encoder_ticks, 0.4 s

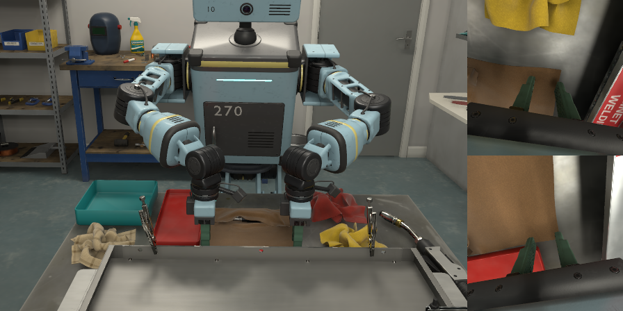R joints 110 12 -105 63 -85 75 -42, 596 -84 40, 1 0 -100, 100 4 1, 33. L joints 106 22 -97 70 -92 80 -43, 590 141 40, 0 1 -100, 100 -3 0, 35. Torso joints 446. Base. Camera 1607 13 659, -93 -3 -36, -3 100 1
3301,2186,850,2765,1084,2903,1571,33,3253,2294,947,2843,996,2958,1561,35,446,0,0,2048

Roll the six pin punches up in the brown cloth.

3289,2180,847,2747,1080,2895,1584,33,3244,2289,944,2831,992,2950,1571,35,446,0,0,2048
